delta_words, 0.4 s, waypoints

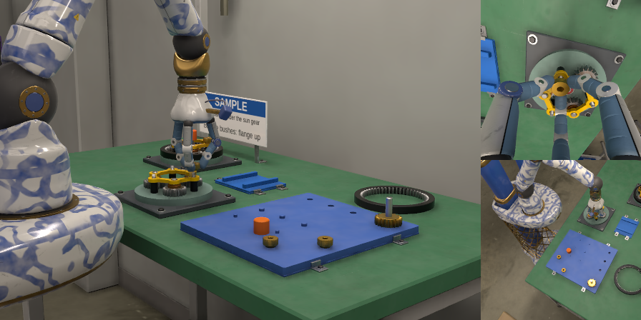R -99 316 1379, 0 100 0, -94 0 -35, 20, tips 0 -19 146, 15 9 146, -15 9 146. Base. Camera 1223, 0 22 98, 100 0 0

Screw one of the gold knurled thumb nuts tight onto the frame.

R down 7 ccw 16 close 15t500512494i485490491m515490491 B500500500
